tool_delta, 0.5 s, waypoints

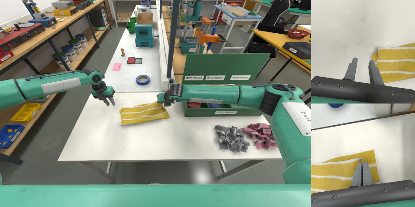R 37 576 515, -31 84 45, 95 24 21, 2. L -280 559 487, 15 99 0, 99 -15 -4, 28. Base. Head 0 49. Camera 631, 0 75 66, 100 0 0

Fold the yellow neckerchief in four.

R492507525496505498498 B500500500
